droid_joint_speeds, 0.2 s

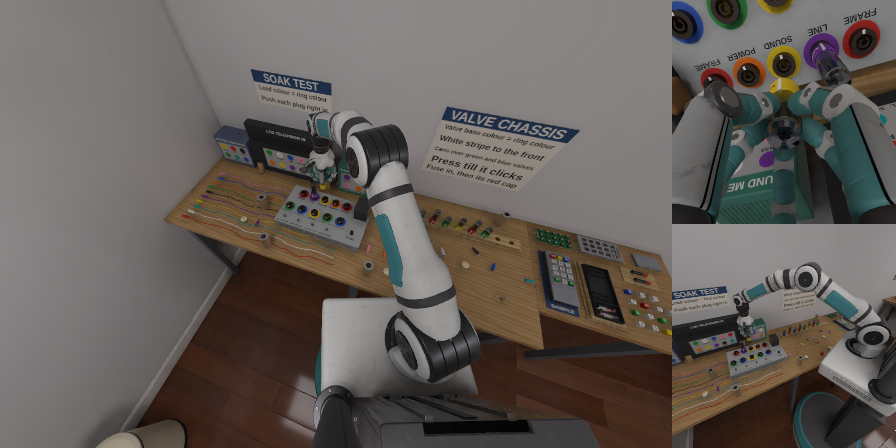R joints -20 53 65 0 62 22, 702 229 205, 0 0 -100, 100 -5 0, 21, tips 0 -19 146, 18 -6 147, 11 15 146, -11 14 146, -17 -6 147. Torso joints 769. Base. Camera 13 187 902, 55 -1 -84, -2 -100 0

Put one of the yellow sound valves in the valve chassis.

[0.02, 0.30, -0.05, 0.00, -0.25, -0.02, 0.96, 0.000, 0.000, 0.000, 0.000, 0.000, 0.000, 0.000, 0.000, 0.000, 0.000, 0.000, 0.000, 0.000, 0.000, 0.000, 0.001, 0.000, 0.000, 0.00]
